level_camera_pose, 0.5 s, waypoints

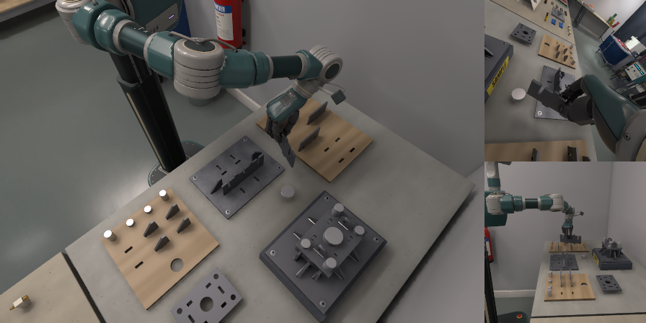R 98 642 491, -2 99 -14, -91 -7 -40, 0, tips 16 39 124, 24 54 125, 4 53 125, -10 43 55, -22 42 51. Base. Camera 1641, -2 84 53, 100 2 0
R524660373498599486409493460000t500500500i500500500m500500500r500500500l500500500 B500500500

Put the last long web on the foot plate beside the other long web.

R503662370489599492405492530000t502528487i496487495m501488494
